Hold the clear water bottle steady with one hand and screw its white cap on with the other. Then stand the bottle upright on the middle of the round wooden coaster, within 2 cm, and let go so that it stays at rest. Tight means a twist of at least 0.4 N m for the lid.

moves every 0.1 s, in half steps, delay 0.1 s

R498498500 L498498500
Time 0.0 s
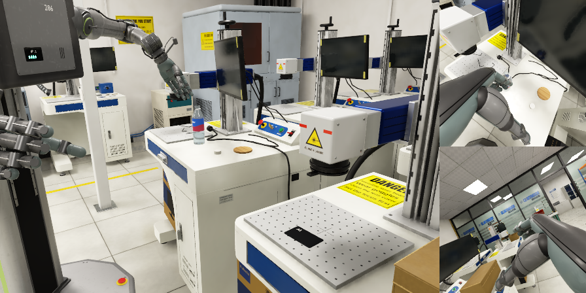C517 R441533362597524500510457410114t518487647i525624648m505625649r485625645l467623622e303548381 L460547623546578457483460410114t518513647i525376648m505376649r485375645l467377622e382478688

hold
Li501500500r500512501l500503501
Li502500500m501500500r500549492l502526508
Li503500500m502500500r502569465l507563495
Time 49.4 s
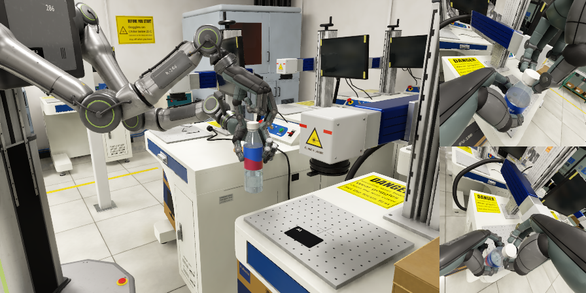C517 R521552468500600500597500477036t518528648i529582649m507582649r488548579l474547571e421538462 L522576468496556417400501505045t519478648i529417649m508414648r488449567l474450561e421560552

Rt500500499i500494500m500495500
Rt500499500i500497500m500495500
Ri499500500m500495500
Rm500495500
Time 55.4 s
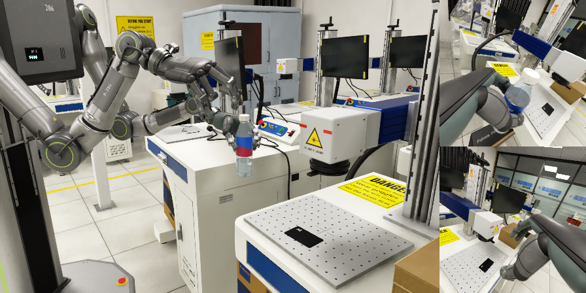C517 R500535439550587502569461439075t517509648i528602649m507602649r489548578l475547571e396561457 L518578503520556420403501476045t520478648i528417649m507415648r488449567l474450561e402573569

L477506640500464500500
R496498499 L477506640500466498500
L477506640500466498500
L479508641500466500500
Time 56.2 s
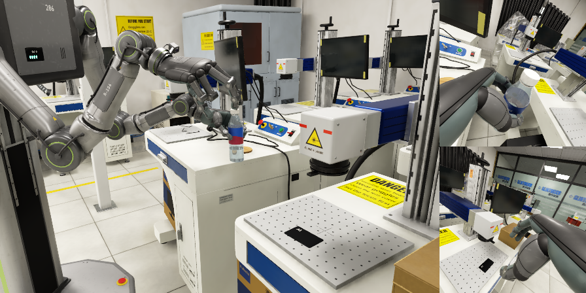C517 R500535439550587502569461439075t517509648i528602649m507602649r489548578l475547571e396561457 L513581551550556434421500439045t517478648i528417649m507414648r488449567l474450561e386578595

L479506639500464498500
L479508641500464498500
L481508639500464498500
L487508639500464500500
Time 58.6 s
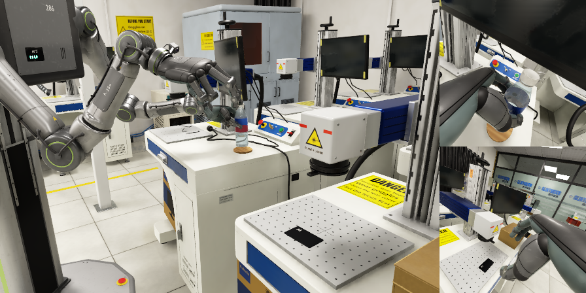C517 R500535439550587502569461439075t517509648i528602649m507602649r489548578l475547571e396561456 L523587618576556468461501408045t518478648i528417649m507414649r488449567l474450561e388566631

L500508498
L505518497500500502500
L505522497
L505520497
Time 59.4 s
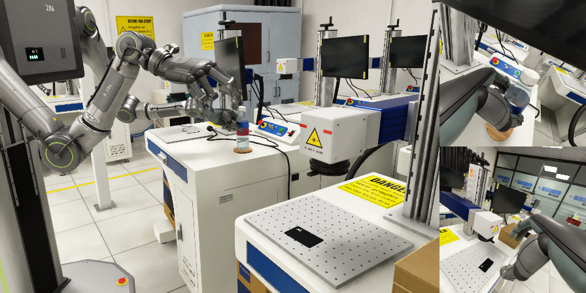C517 R500535439550587502569461439075t517509648i528602649m507602649r489548578l475547571e396562456 L524591618576557468461500408045t518478648i528417649m507414649r488449567l474450561e389567629

hold
hold
Lt500484497i499507498m500507498
Lt499500500i500501500m500501500
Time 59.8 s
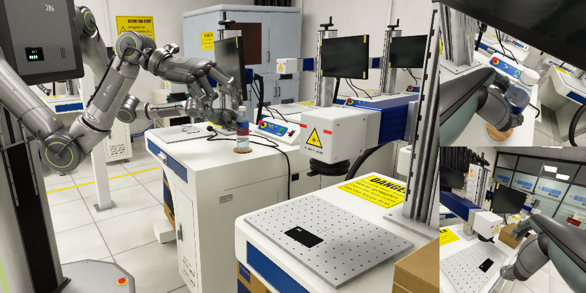C517 R500535439550587502569461439075t517509648i528602649m507602649r489548578l475547571e396561456 L524592618575558469461500408045t519478648i528417649m507414649r488449567l474450561e389567629

Lt500501500i500499500m500499500
hold
Lt500499500i500499500m500499500
Lt500499500
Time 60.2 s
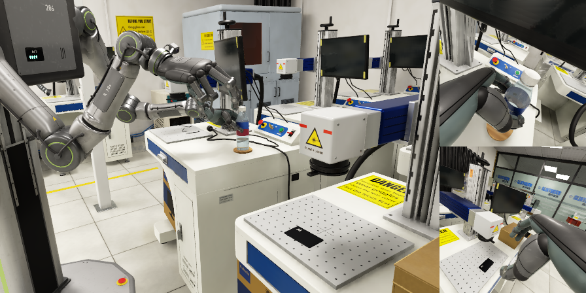C517 R500535439550587502569461439075t517509648i528602649m507602649r489548578l475547571e396561456 L524592618575558469461500408050t519482648i529415649m507412649r488449567l474450561e389567629

Lt500502500i500496500m500496500r500500501
Lt499505499i499489500m500491500r500502505l500500503
Lt499508499i499486500m500488500r500501504l500501504
Lt499509500i500487500m500489500r500504505l501502507
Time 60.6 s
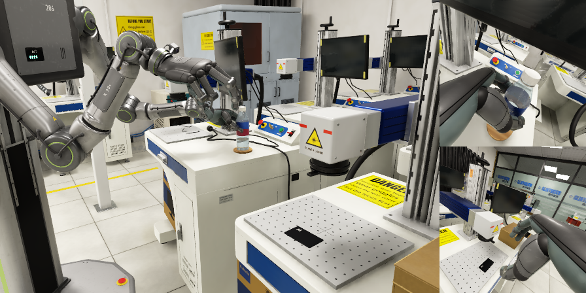C517 R500535439550587502569461439075t517509648i528602649m507602649r489548578l475547571e396561456 L524592618575558469461500408059t519484648i529409649m507407649r488450569l474451562e389567629

Lt500509500i500490500m500490500r500503505l501502505
Lt500509500i500491500m500491500l500500503
Lt500509500i500490500m500490500l500500502
Lt500510500i500490500m500490500r500499502
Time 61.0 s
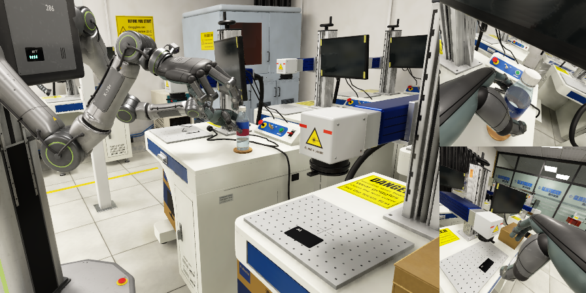C517 R500535439550587502569461439075t517509648i528602649m507602649r489548578l475547571e396561456 L524592618575558469461500408082t518494648i528395649m507394649r488454575l474453568e389567629

Li500493500
Lm500497500r500499502l501501501
hold
hold
hold
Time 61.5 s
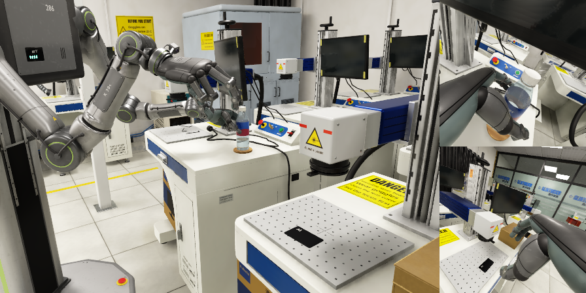C517 R500535439550587502569461439075t517509648i528602649m507602649r489548578l475547571e396561456 L524592618575558469461500408105t518506648i528383649m508383649r488452578l475453570e389567629

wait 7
L489498502
L476498507
L456496515
L437496523
L418488529
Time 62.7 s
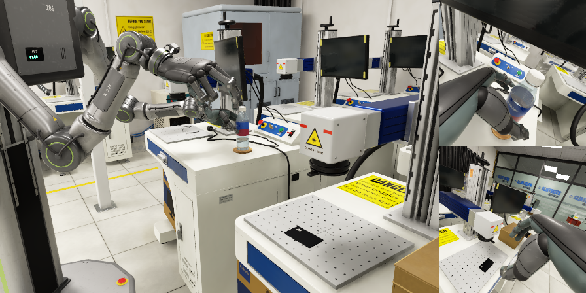C517 R500535439550587502569461439075t517509648i528602649m507602649r489548578l475547571e396561456 L520592619575558469461500408105t518506648i528383649m508383649r488452578l475453570e387567630

L400478533
L390466533
L387454528
L398452524
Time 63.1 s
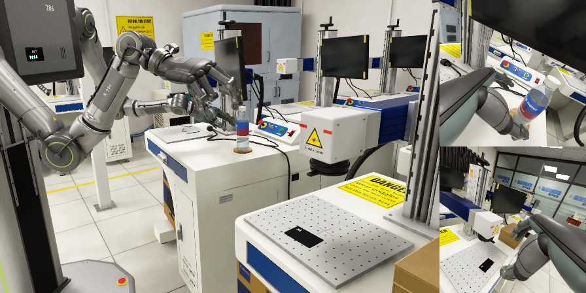C517 R500535439550587502569461439075t517509648i528602649m507602649r489548578l475547571e396561456 L507589624576558469462500408105t518506648i528383649m508383649r488452578l475453570e374564639

L416456518
L440468511
L466480505
hold
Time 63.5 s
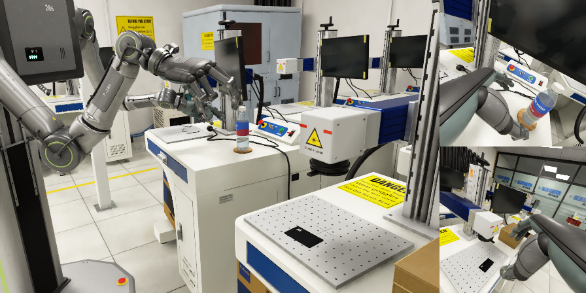C517 R500535439550587502569461439075t517509648i528602649m507602649r489548578l475547571e396561456 L492582628576558469461500408105t518506648i528383649m508383649r488452578l475453570e361558648

hold
hold
hold
hold
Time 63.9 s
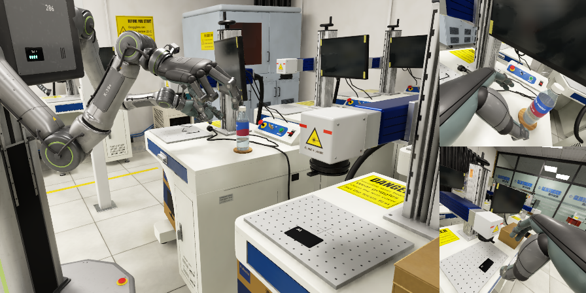C517 R500535439550587502569461439075t517509648i528602649m507602649r489548578l475547571e396561456 L491582628575558469461500408105t518506648i528383649m508383649r488452578l475453570e360557649

hold
hold
hold
hold
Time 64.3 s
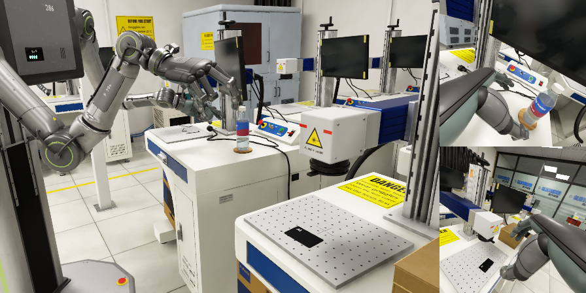C517 R500535439550587502569461439075t517509648i528602649m507602649r489548578l475547571e396561456 L491582628575558469461500408105t518506648i528383649m508383649r488452578l475453570e360557650

hold
hold
hold
hold
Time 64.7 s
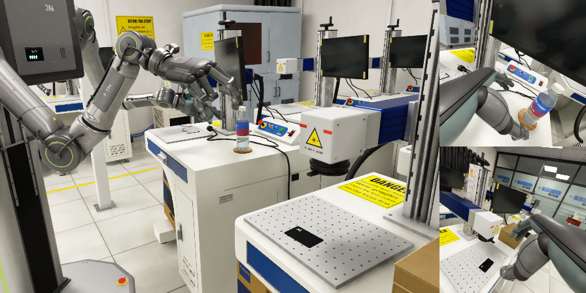C517 R500535439550587502569461439075t517509648i528602649m507602649r489548578l475547571e396561456 L491582628575558469461500408105t518506648i528383649m508383649r488452578l475453570e360557650

done
